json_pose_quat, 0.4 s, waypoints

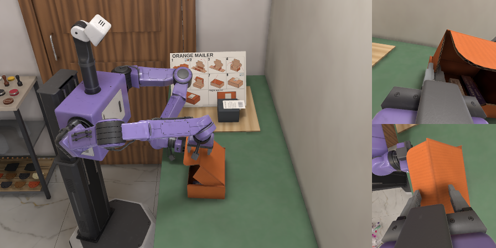R 524 -58 993, -18 40 -90, 98 17 -12, 71. L 506 74 904, 98 15 -12, 16 -99 2, 6. Base. Camera 804 -1181 2000, -23 77 -60, 96 26 -3
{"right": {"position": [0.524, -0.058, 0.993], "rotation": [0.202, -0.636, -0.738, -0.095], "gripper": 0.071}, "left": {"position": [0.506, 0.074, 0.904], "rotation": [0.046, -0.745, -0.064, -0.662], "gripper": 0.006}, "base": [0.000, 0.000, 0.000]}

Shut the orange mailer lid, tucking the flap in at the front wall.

{"right": {"position": [0.533, -0.057, 0.970], "rotation": [0.142, -0.621, -0.752, -0.169], "gripper": 0.064}, "left": {"position": [0.506, 0.073, 0.905], "rotation": [0.043, -0.746, -0.064, -0.662], "gripper": 0.000}}
